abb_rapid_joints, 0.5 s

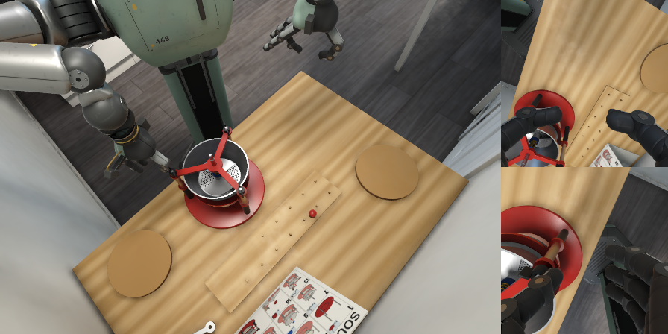R joints 131 44 -119 135 -71 21 -51, 390 -196 216, 0 0 -100, -66 -75 0, 43, tips 0 -32 145, 23 29 147, 0 29 147, -23 29 147. L joints 159 54 -121 136 -84 46 29, 344 259 354, 0 0 -100, 71 70 0, 40, tips 0 29 129, 23 -102 129, 0 -28 130, -23 -102 129. Torso joints 779. Base. Camera 806 -38 873, -42 10 -90, 37 93 -7
T_ROB_R: MoveAbsJ [130.9,43.9,-118.6,135.2,-70.5,20.6,-50.8], vmax, fine, tool0;
T_ROB_R: g_MoveTo 42.6;
T_ROB_R: Set_thumb [0.0,-31.5,145.1];
T_ROB_R: Set_index [23.0,29.1,146.6];
T_ROB_R: Set_middle [0.0,28.8,146.6];
T_ROB_R: Set_ring [-23.0,29.0,146.7];
T_ROB_L: MoveAbsJ [159.1,53.7,-120.7,136.1,-83.7,45.7,28.6], vmax, fine, tool0;
T_ROB_L: g_MoveTo 39.9;
T_ROB_L: Set_thumb [0.0,29.5,129.1];
T_ROB_L: Set_index [23.0,-102.2,129.2];
T_ROB_L: Set_middle [0.0,-28.1,130.4];
T_ROB_L: Set_ring [-23.0,-102.5,129.3];
Set_torso [778.7];
Set_base [0.0,0.0,0.0];

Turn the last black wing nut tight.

T_ROB_R: MoveAbsJ [128.2,37.6,-115.9,132.3,-69.1,21.2,-43.0], vmax, fine, tool0;
T_ROB_R: g_MoveTo 40.5;
T_ROB_R: Set_thumb [0.0,-28.9,145.1];
T_ROB_R: Set_index [23.0,28.8,146.6];
T_ROB_R: Set_middle [0.0,28.9,146.6];
T_ROB_R: Set_ring [-23.0,28.6,146.7];
T_ROB_L: MoveAbsJ [158.9,53.6,-120.7,136.0,-83.6,45.6,28.6], vmax, fine, tool0;
T_ROB_L: Set_thumb [0.0,29.4,128.4];
T_ROB_L: Set_index [23.0,-101.8,129.9];
T_ROB_L: Set_middle [0.0,-28.7,130.7];
T_ROB_L: Set_ring [-23.0,-102.7,129.7];
Set_base [-0.2,0.1,0.0];
